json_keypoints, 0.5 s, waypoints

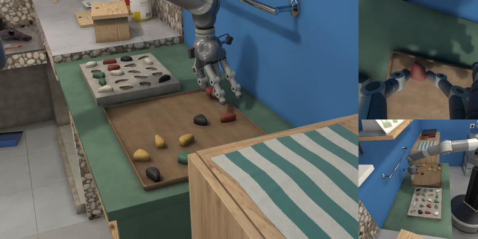R 632 -426 44, 5 -3 -100, -51 -86 0, 31, tips 0 -28 176, 30 114 165, 0 26 178, -30 114 165. Base. Camera -622 -1006 628, 78 44 -45, 46 -88 -5
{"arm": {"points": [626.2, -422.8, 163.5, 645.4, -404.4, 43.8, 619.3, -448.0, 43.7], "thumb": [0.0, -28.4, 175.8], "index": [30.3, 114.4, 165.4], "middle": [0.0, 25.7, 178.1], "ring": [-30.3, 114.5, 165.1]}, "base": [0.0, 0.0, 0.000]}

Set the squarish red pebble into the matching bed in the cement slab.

{"arm": {"points": [613.5, -372.2, 210.9, 623.9, -356.1, 91.1, 615.8, -391.0, 91.1], "thumb": [0.0, -22.0, 174.3], "index": [30.3, 99.8, 174.4], "middle": [0.0, 13.7, 174.9], "ring": [-30.3, 99.0, 175.0]}}
